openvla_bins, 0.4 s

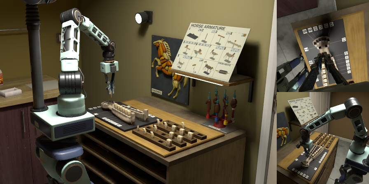R -170 -7 2241, 3 96 29, 78 -21 60, 9. Base. Camera 767, 1 -96 -27

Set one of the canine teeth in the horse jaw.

117 154 141 129 130 129 0 128 128 128
